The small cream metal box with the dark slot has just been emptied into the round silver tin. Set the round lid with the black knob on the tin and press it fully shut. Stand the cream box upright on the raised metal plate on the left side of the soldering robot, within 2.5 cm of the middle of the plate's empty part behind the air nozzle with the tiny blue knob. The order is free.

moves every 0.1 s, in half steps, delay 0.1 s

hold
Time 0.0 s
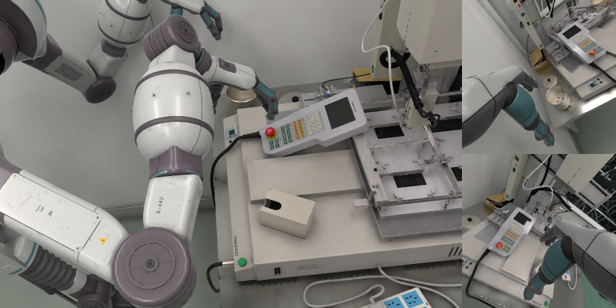C547 R488680450499600500600501506119t521486652i530630654m506630655e458655337 L454694559500600500400500493119t521513652i530370654m506370654e363731561

hold
Li501500500m501500500
Li503500500m502500500
Lm503500500
Li503499500
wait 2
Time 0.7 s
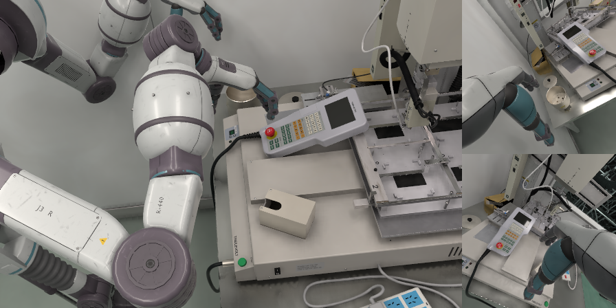C547 R488680451499600500600501506119t521486652i530630654m506630655e458655337 L454694559500600500400500493119t521514652i534370653m509370654e363731561

hold
R501500496 L501502498i500503501
R496502473e487470465 L508512491499498490500t500497501i500506501m500504500e471506497
R493504445e469460434 L519526482499498480500t500493501i500509501m500507500e441514487
R488504413 L528538468497498472500t500490501i500510500m500510500e429534451
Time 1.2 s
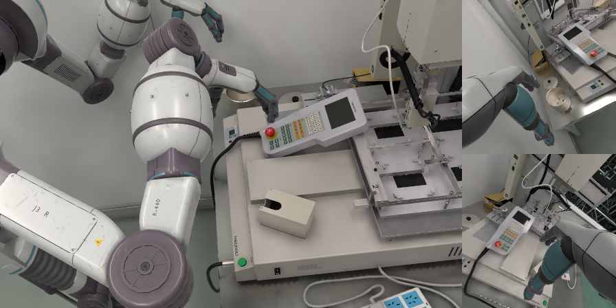C547 R488680447499600499600501506119t521486652i530630654m506630655e457652334 L456697558505600500400505493118t521512652i534375655m509372654e361731560

R486506395 L537550462497496465500t500489501i500510500m500511500e431550409
R488508389 L551560459498492463500t500490500i500510500m500511500e438556384
R489508390 L565564464500488464500t500490500i500510500m500511500e452550377
R489508390 L580564474500486471500t500489500i500511500m500511500e483540388
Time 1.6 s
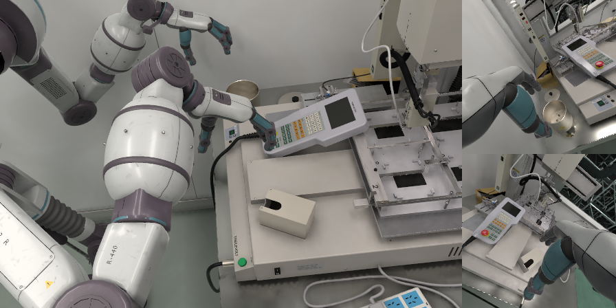C547 R485681425500600500600500506119t521486652i530630654m506630655e442649313 L467707550529596499405528488091t522499654i534388655m509386654e347740545

R488508391e395492409 L590562483499484480500t500489500i500511500m500511500e513528412
R488508391e389490417 L598554493498480492500t500489500i500511500m500511500e538508468
R489508390 L602546505499478502500t500490500i500511500m500511500e568500492
R488508391 L605540515501478510500t500491500i500505500m500510500e599498484
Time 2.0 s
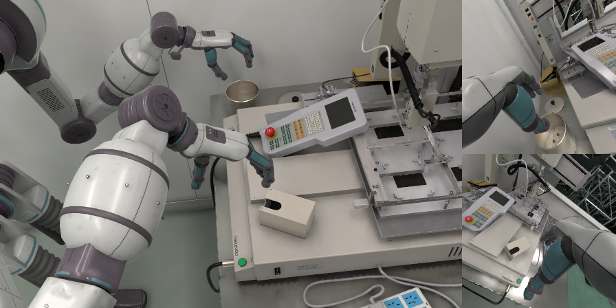C547 R482683398500600500600500506119t521486652i530630654m506630655e413645289 L489721549537593502411537474061t522484653i534404655m509401655e354746528

R487508390 L608538519499476516500t500492500i500505500m500505500e611488502
R489508390498500499500 L610534523498476518500t500498500m500503500e612474524
R489508394 L608534526499476519500t500497500e615472511
R490506407 L604540524499476519500i500502500m500502500e615472490
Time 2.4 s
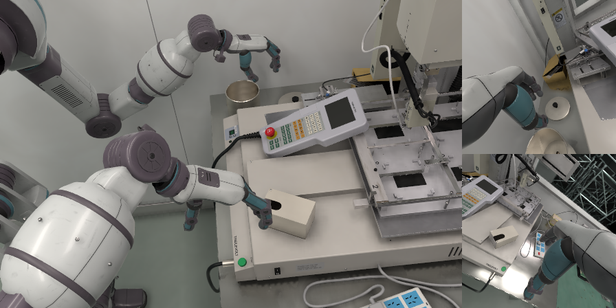C547 R480685377500600500600500506119t521486652i530630654m506630655e393639279 L509728553526596505412526460050t522478654i534408655m509407654e372743530

R492506422 L599548520497478519500t500494499i500503499m500504499
R494504448 L586558519497484519500t500499500i500500499m501500500
R497502472 L568570514495488518500i500499500m500499500
L546574511494492516500e544478503
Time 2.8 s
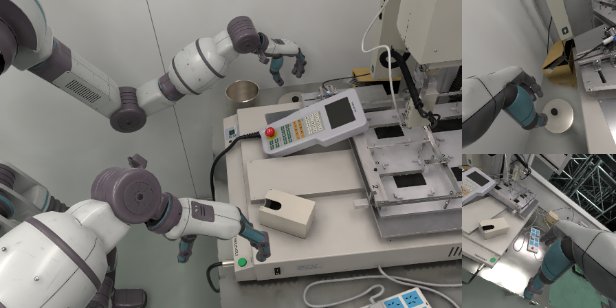C547 R478686362500600500600500506119t521486652i530630654m506630655e375632274 L528740556510599505415511448045t522475653i534410654m509409654e395736527

R499500497 L531568508494496513500e526482515
R500500500 L517550507494498508500
L508530503497500505500
R500500500 L503512499499500502500
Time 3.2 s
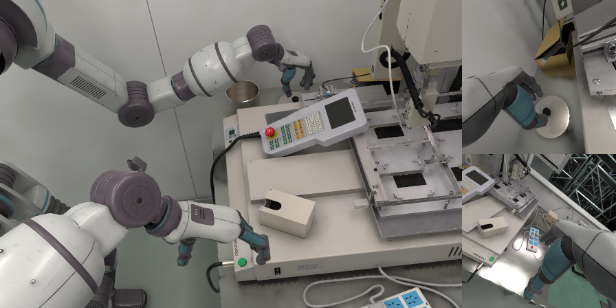C547 R478686362500600500600500506119t521486652i530630654m506630655e373631274 L533753558500600500416500445047t521476653i534409655m509408654e403732528

hold
hold
L499500502
hold
hold
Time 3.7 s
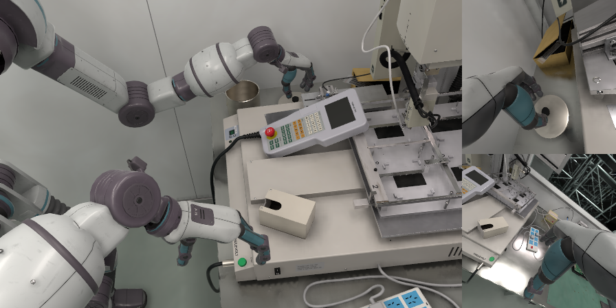C547 R478686361500600500600500506119t521486652i530630654m506630655e373631274 L533754558500600500416500445047t521476653i534409655m509408654e403732528

L495514497t500497500i500503500m500503500
L490528493t500495499i500502500m500502500
L490534493t500498500i500501500m500501500
L497530498t500498500i500501500m500501500
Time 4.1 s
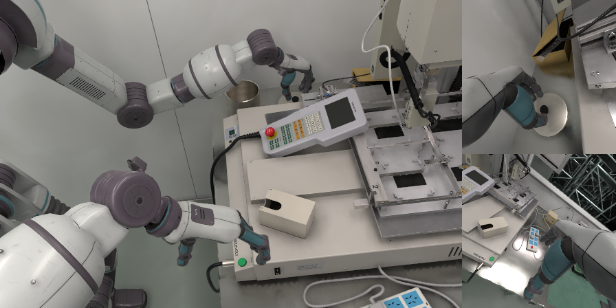C547 R478686361500600500600500506119t521486652i530630654m506630655e373631274 L532758557500600500416500445042t522472653i534411655m509410654e400734527

L500524500t500493499i499504499m500503499
L500520500t500501500i500501500m500501500
Lt500502500
hold
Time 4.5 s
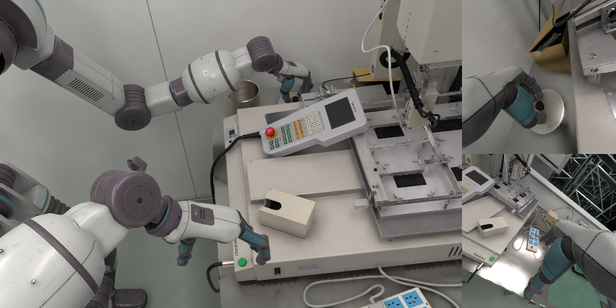C547 R478686361500600500600500506119t521486652i530630654m506630655e373631274 L532762557500600500416500445036t522469653i533413654m509412654e399734527

hold
Lt500497500i500503500m500503500
Lt500496500i500505500m500504500
Lt500496500m500504500
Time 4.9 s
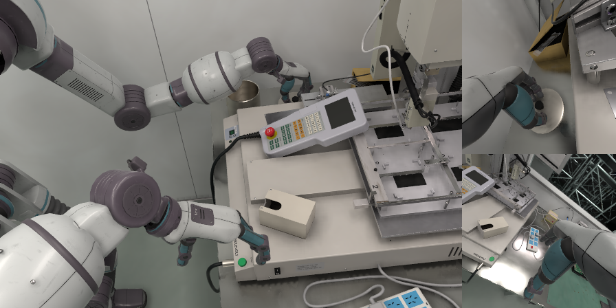C547 R478686361500600500600500506119t521486652i530630654m506630655e373631274 L532763557500600500416500445038t522471653i534413655m509413654e399734527

Lt500496500i500505500m500504500
Lt500496500i500505500m500504500
Li500505500m500504500
Lt500497500i500505500m500504500
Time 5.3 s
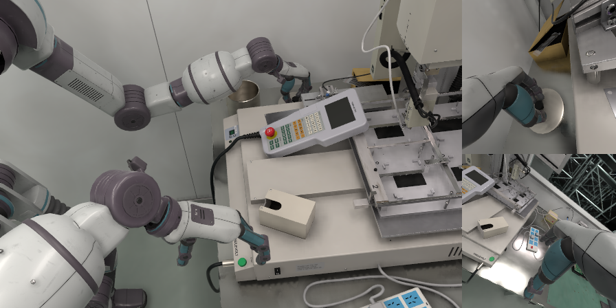C547 R478686361500600500600500506119t521486652i530630654m506630655e373631274 L532763557500600500416500445026t522466653i534421655m509419654e399734527

Lt500496500i500505500m500504500
Li500505500m500504500
Lt500496500i500505500m500504500
Lt500501500i500501500m500504500
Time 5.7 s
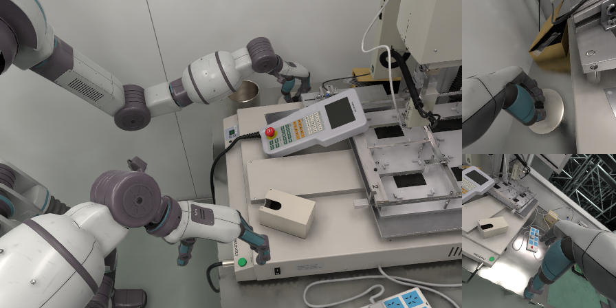C547 R478686361500600500600500506119t521486652i530630654m506630655e373631274 L532763557500600500416500445018t522463653i534426655m509423654e399734527

Lm500504500
L500502500t500499500i500502500m501500500
Lt501486497i499507498m500504498
Lt502476493i498512496m500508496
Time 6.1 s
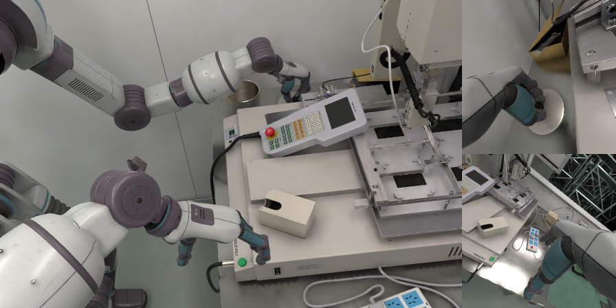C547 R478686361500600500600500506119t521486652i530630654m506630655e373631274 L532763557500600500416500445016t522463653i534427655m509425654e399734527

Lt502479493i498510496
L496486499t502478493i498511496m499509496
L488464499t502478493i498512496
L481436499t503478493m499510496
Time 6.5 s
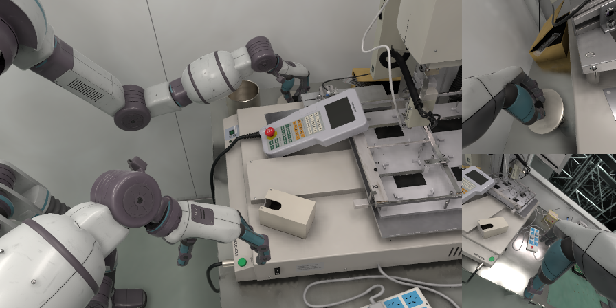C547 R478686361500600500600500506119t521486652i530630654m506630655e373631274 L531761557500600500416500445013t521460653i534428655m509426654e399734527

L472414498t503477492
L465402498t504475491i497513495m499511495
L461402498t504472490i496514494m499513494
L451416498t504470488i496516493m499514493
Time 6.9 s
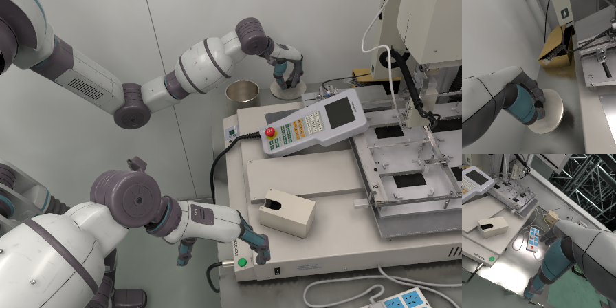C547 R478686361500600500600500506119t521486652i530630654m506630655e373631274 L525742556501600500416501445012t521459653i535428655m508426654e398734529

L437434497
L426458496499498502500i497516494
L417478498t505471489
L418496496499500502500
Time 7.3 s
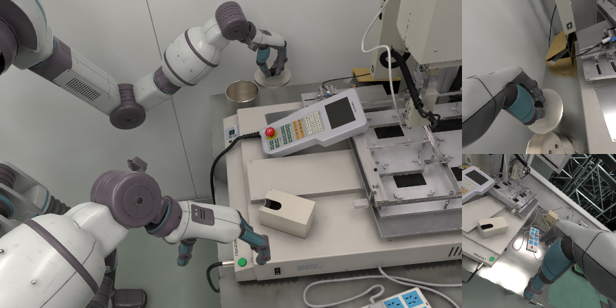C547 R478686361500600500600500506119t521486652i530630654m506630655e373631274 L510730556501600500417501444012t521459652i534428655m508426654e394736530

L426502496
L442504497
L463502497
L481502499
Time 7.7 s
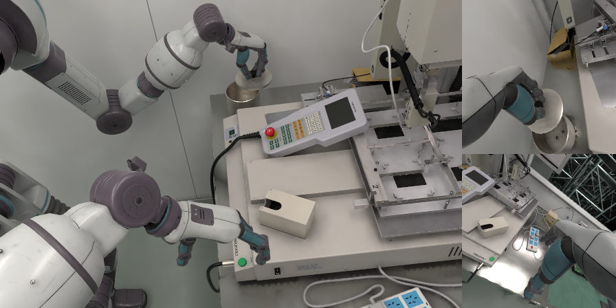C547 R478686361500600500600500506119t521486652i530630654m506630655e373631274 L496730555501600500417501445012t521459652i534428655m508426654e381740530

hold
hold
hold
L483510496
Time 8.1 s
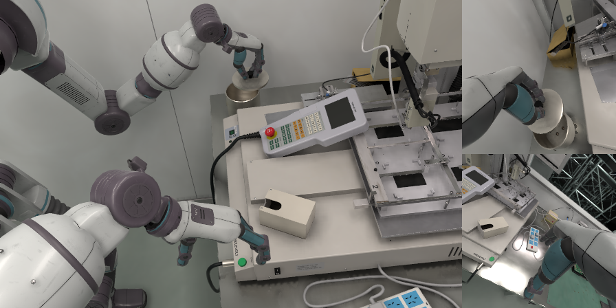C547 R478686361500600500600500506119t521486652i530630654m506630655e373631274 L495730555500600500417500445012t521459652i534428655m508426654e380741530

L467520495499500497500
L463524495501500496500e445514497
L470524494
L482524495
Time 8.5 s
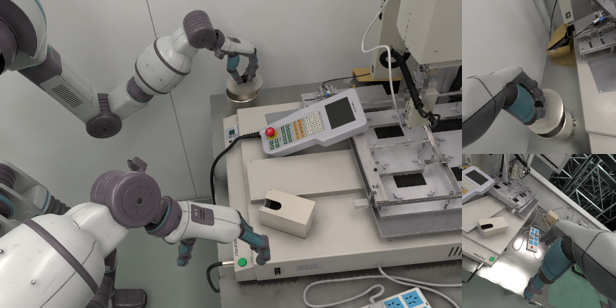C547 R478686361500600500600500506119t521486652i530630654m506630655e373631274 L488734554502600500417502445012t521459652i534428655m508426654e372743530

L492522497500500500500
L498518499
L500516500
L500510500
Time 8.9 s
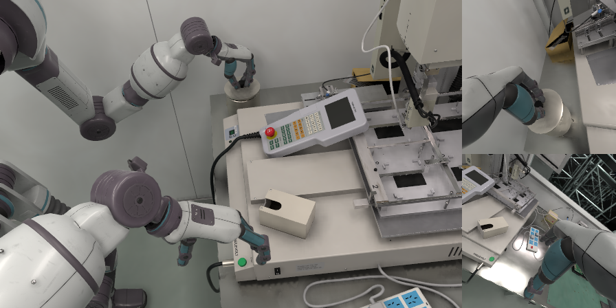C547 R478686361500600500600500506119t521486652i530630654m506630655e373631274 L487738554503600500417502445012t521459652i534428655m508426654e367744529

hold
L500500500
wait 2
L500508500
L500516500
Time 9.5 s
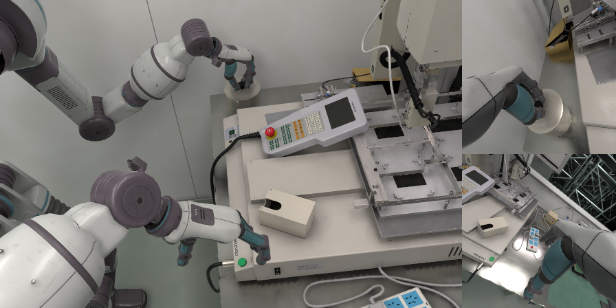C547 R478686361500600500600500506119t521486652i530630654m506630655e373631274 L487740554503600500417502445012t521459652i534428655m508426654e366744528

L500520500
L500528500
L500534500
L500538500
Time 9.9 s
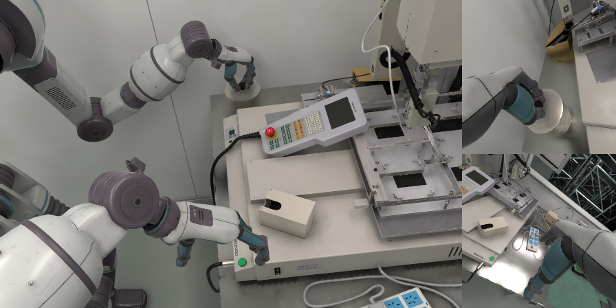C547 R477686361500600500600500506119t521486652i530630654m506630655e373631274 L487740554504600501417504445011t521459652i534428655m508426653e365744528

L500538500
hold
L502524501
L502512501
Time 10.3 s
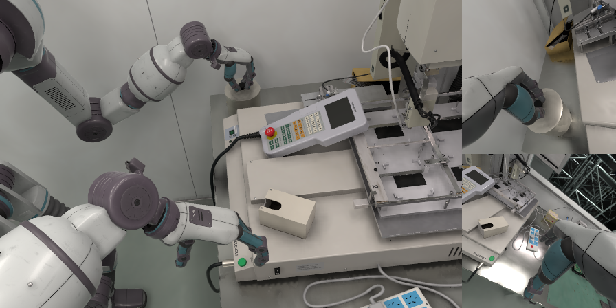C547 R477686361500600500600500506119t521486652i530630654m506630655e374631274 L487740553503600501417503445011t521458652i534428655m508425653e365745528

L502500501
L500490500
L500482500
L500478500
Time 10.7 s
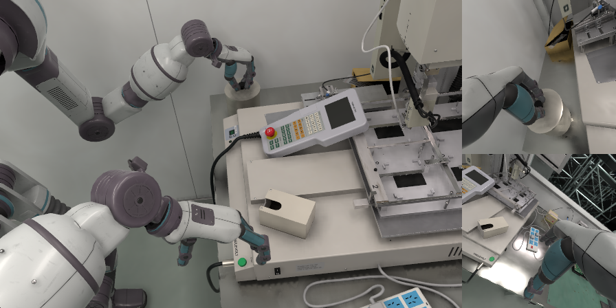C547 R478686362500600500600500506119t521486652i530630654m506630655e373631274 L487739554502600500417502445011t521458652i534428655m508425653e366745528

L500486500
hold
L500498500
hold
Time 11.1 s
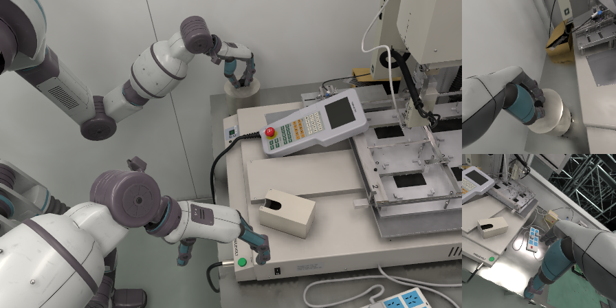C547 R478686361500600500600500506119t521486652i530630654m506630655e373631274 L487737554503600500417502445011t521458652i534428655m508425653e368744529

L500500500
L500508500
L500514500
L500516500
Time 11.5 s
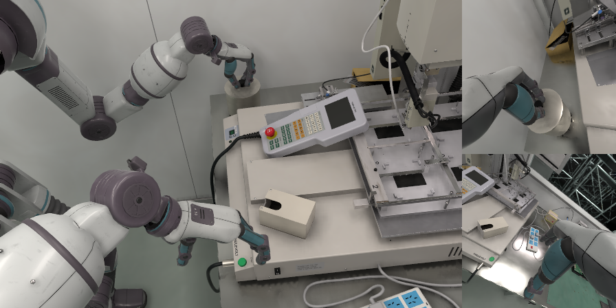C547 R478686361500600500600500506119t521486652i530630654m506630655e373631274 L487738554503600500417502445011t521458652i534428655m508425653e367744528

L500514500t503478493i497512496m500510496
Lt501492498i499504499m500504499
L498502499t500501500i500500499m500499500
Li500499500
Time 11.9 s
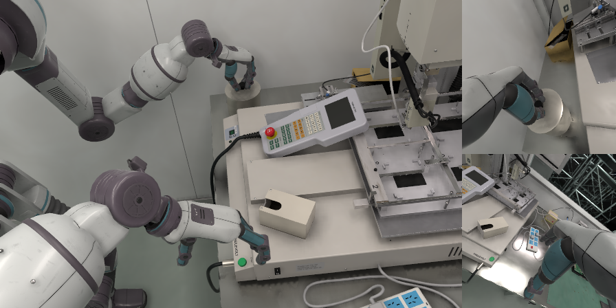C547 R478686361500600500600500506119t521486652i530630654m506630655e373631274 L487740554503600500417502445014t521460653i534427655m508425654e366744528

hold
Lt500500499i500499500m500499500
Lt500502500i500498500m500497500
Lt500507500i500491499m500492500
Lt501511501i500486499m501487500
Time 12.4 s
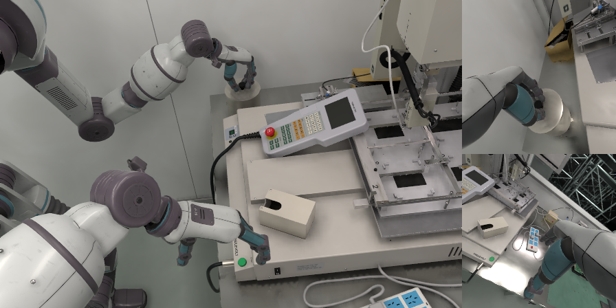C547 R478686361500600500600500506119t521486652i530630654m506630655e373631274 L487740554503600500417502445021t521463652i534423655m508420654e366744528

Lt501508501i499490500m501492501
Lt500503500i499496500m501497500
Lm501502500
Li500501500
hold
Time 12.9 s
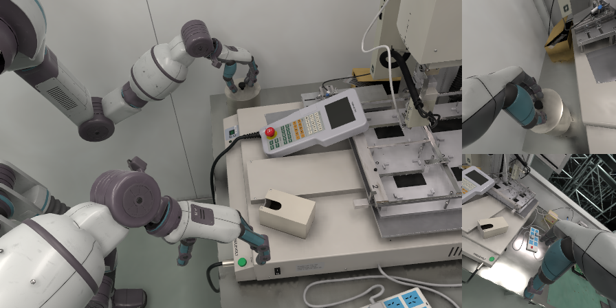C547 R478686361500600500600500506119t521486652i530630654m506630655e373631274 L487740554503600500417502445036t521470653i534413654m509414654e366744528

hold
L500476500t500505500i500496500m500495500
L501450498499500497500t500503500i500498500m500497500
L508430484501500488500t500506500i500495500m500494500
L513426466503500478500t500507500i500493500m500493500
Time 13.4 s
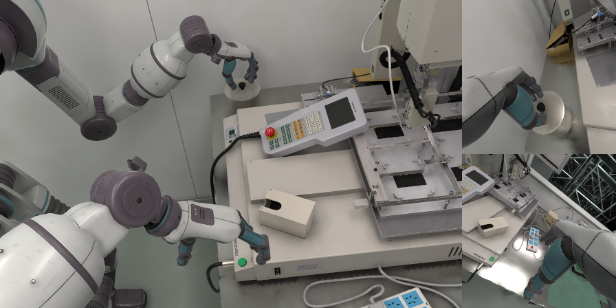C547 R478686361500600500600500506119t521486652i530630654m506630655e373631274 L487735553504600500417503445042t521473653i534411655m509411654e368744529

L518424445503504471500t500510500i500490500m500490500e501504484
L520430430504510469500t500511500i500489500m500490500e493504496
L523444415508518474500t500512500i500489500m500489500e492502497
L524462403509526482500t500512500i500489500m500489500
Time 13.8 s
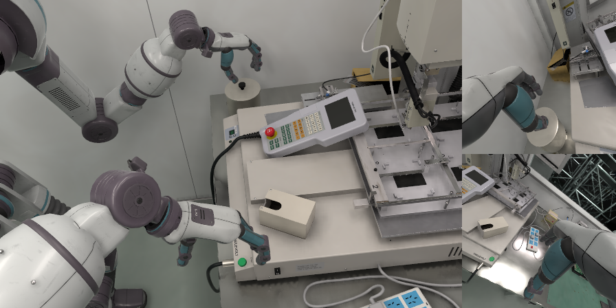C547 R478686361500600500600500506119t521486652i530630654m506630655e373631274 L492717540525597503417523449065t521484653i534399655m509399654e369744526

L525476394509532487500t500512500i500489500m500489500
L524486391511536491500t501511500i500489500m500489500
L523488393513536492500t501511500i500489500m500489500
L522488395513536492500i500493500
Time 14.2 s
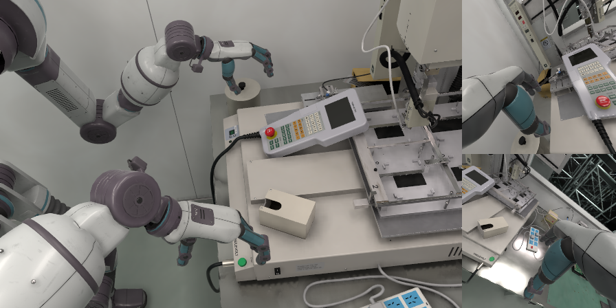C547 R478686361500600500600500506119t521486652i530630654m506630655e374631274 L497712521534594504411533469090t521497653i534387655m509387654e370744525

L521490396512538493500
L520492401512538493500
L518494411510538492500
L515496419512536493500
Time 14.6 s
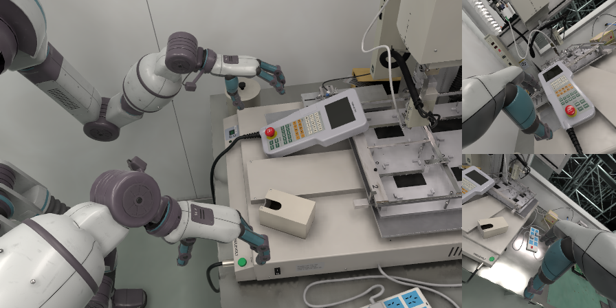C547 R478686361500600500600500506119t521486652i530630654m506630655e373631274 L502709498540592504408540497105t522505653i534380655m509379654e375743526

L514496425513536492500
L513496430513538492500
L512500436512538493500
L511500440512536493500
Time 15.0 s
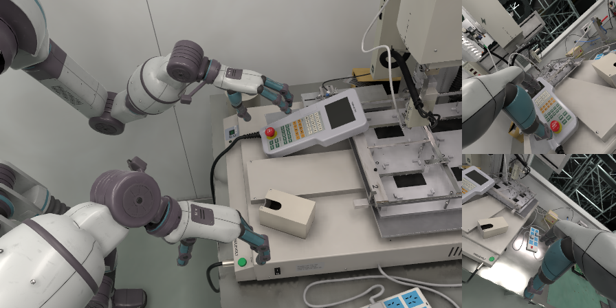C547 R478686361500600500600500506119t521486652i530630654m506630655e373631274 L505708481546589502414544526105t522505653i534380655m509379654e380741531

L509500443512536493500
L509498446512538493500
L510500449512538493500
L509502451512536493500
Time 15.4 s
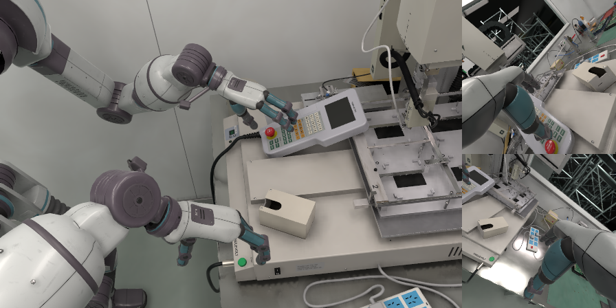C547 R478686361500600500600500506119t521486652i530630654m506630655e373631274 L508707467551586497429544555105t522505653i534380655m509379654e389734540

L508502452512536493500
L508500452512536493500
L508502455512536493500
L508502455512538493500
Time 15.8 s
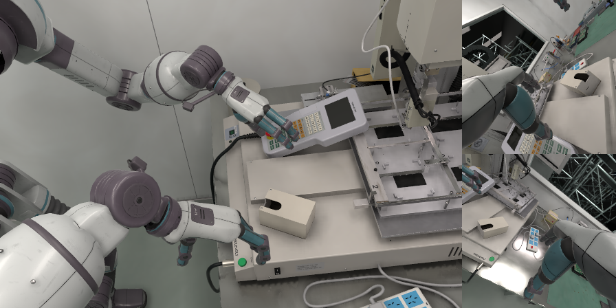C547 R478686361500600500600500506119t521486652i530630654m506630655e373631274 L510706456554584492449541575105t522505653i534380655m509379654e397728546

L509502458513538494500
L509500458513536494500
L510500456511536495500
L510500456511536495500
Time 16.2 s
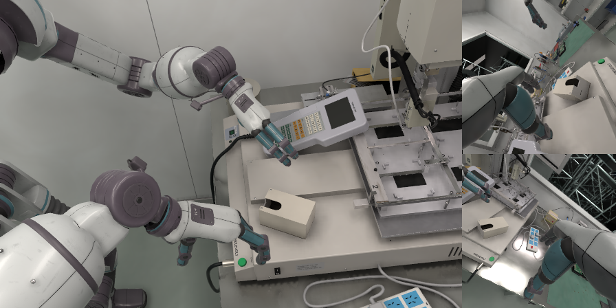C547 R478686362500600500600500506119t521486652i530630654m506630655e373631274 L511706447556582487470535589105t522505653i534380655m509379654e406721550

L510500456513536494500
L508500455513536494500
L508500455512536493500
L508500455512536493500
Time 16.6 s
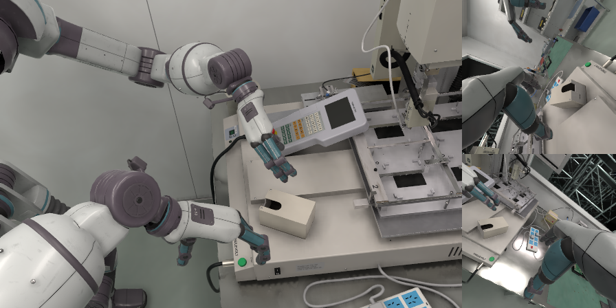C547 R478686361500600500600500506119t521486652i530630654m506630655e374631274 L513706435555581479500525597105t522505653i534380655m509379654e420711549

L510500456513536494500
L508502455513536494500
L508510455513536494500
L508520455513534494500
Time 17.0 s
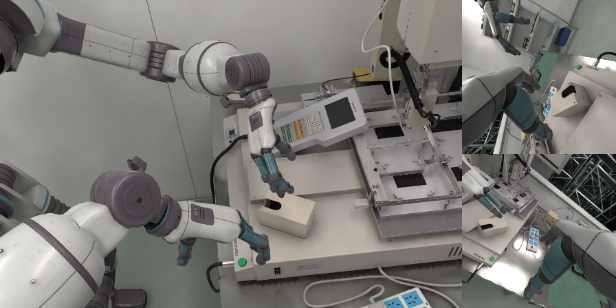C547 R478686361500600500600500506119t521486652i530630654m506630655e373631274 L515707425553580472527515595105t522505653i534380655m509379654e431704542

L508536462512530493500
L506550470508524496500
L503546485506512499500
L501532496
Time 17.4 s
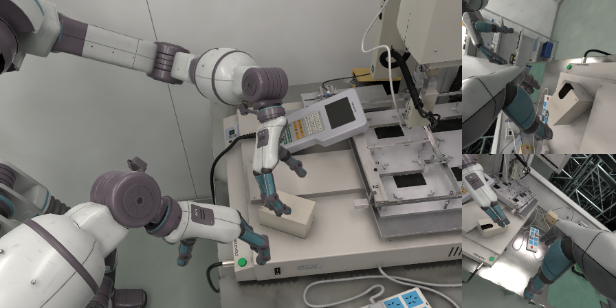C547 R478686361500600500600500506119t521486652i530630654m506630655e374631274 L516714418550581468546507589105t522505653i534380655m509379654e435703537

L500516500500500500500
hold
hold
hold
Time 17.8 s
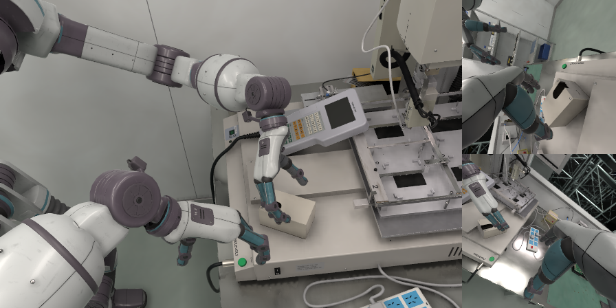C547 R478686361500600500600500506119t521486652i530630654m506630655e373631274 L516718417550581468547506588105t522505653i534380655m509379654e434704536

L502518501t500496500i500501500m500502500
L503534499t500494500i500505500m500505500
L503542499t500493500m500505500
L503536499501498498500t499495500i500504500m500505500
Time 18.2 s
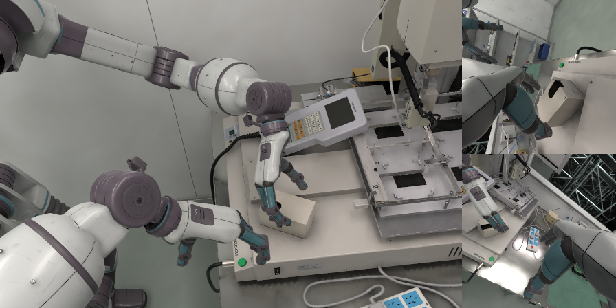C547 R478686361500600500600500506119t521486652i530630654m506630655e373631274 L517723417549581468547506588097t522500653i534383655m509383654e433705535

L500536500i500504500m500505500
L498534499t500494501i500502500m500503500
L500526500t500499500
L500516500t500499500m500501500
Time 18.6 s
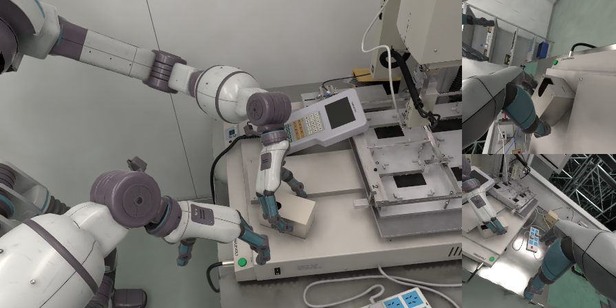C547 R478686361500600500600500506119t521486652i530630654m506630655e373631274 L517731417550581469546505589086t522494653i534387655m509387654e431708535

Lt500502500i500502500
L500502500
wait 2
Lt500496500i500503500m500504500
Lt500495500i500505500m500505500
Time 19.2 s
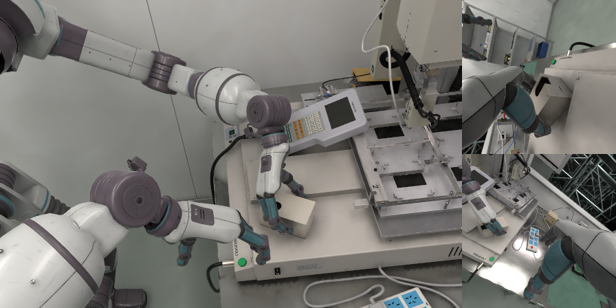C547 R478686361500600500600500506119t521486652i530630654m506630655e373631274 L517732417550581469546505589087t521496653i534389655m509388654e430709535

Lm500505500
Lt500496500i500505500m500505500
Lt500496500i500505500m500505500
Lt500496500i500505500m500505500
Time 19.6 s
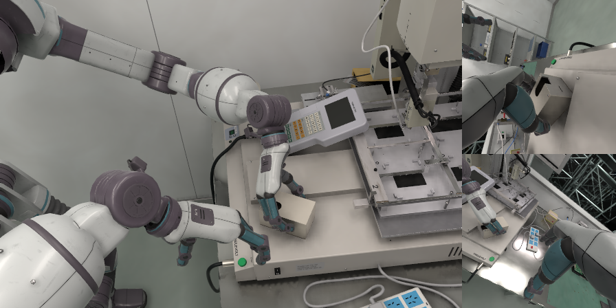C547 R478686361500600500600500506119t521486652i530630654m506630655e373631274 L517732417550581469546505589075t522490653i534395655m509395654e430709535

Lt500496500i500505500m500505500
Lt500496500i500505500m500505500
Lt500494500i500502500m500502500
Lt501481498i499508499m500507498
Lt502468495i499513498m499513497
Lt502466495i499515498m499515497
Lt502465494i499518498m499518497
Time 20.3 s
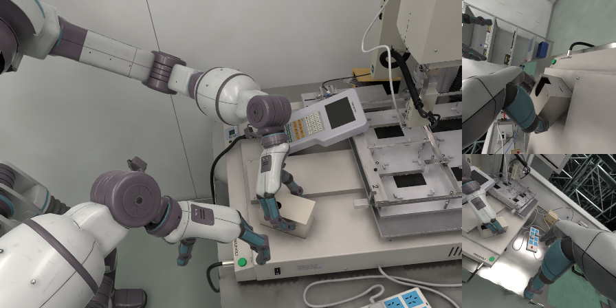C547 R478686361500600500600500506119t521486652i530630654m506630655e373631274 L517732417550581469546505589066t521485653i534399654m509399654e430709535

L500498500
L500492500
L500484500
L501468503
L501450506
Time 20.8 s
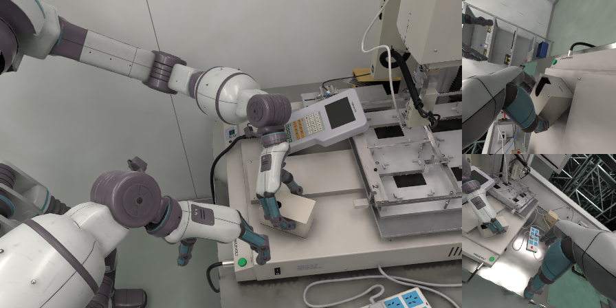C547 R478686361500600500600500506119t521486652i530630654m506630655e373631274 L517731417550581469546505589066t521486653i534400655m509400654e431708535

L504428515500498500500
L508414532498494499500
L513412549498490499500
L516420566499488497500
